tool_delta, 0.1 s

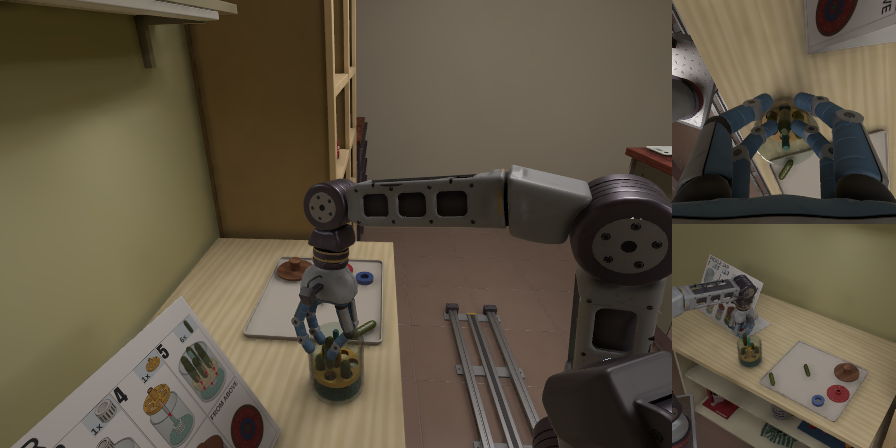R -31 480 535, -9 98 -17, -92 -1 39, 23, tips 18 -20 147, 18 19 147, -18 15 149, -18 -15 149. Base. Camera 626, -1 42 91, 100 3 0

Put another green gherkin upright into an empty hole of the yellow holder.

R495499524500500500501t500501500i500500500m500494498r500506499
